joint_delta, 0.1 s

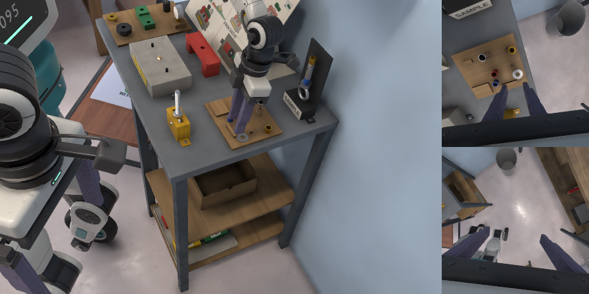R joints -15 137 27 112 -46 79 -144, 376 -285 334, 0 0 -100, 0 -100 0, 128. L joints 100 36 -125 82 -67 66 65, 495 232 63, -13 -9 -99, 50 -87 2, 40. Torso joints 373. Base. Camera 599 -476 831, -12 62 -77, 96 26 6

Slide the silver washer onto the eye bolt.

R501500501498501502499500 L504486491536403463571500 T498 B500500500
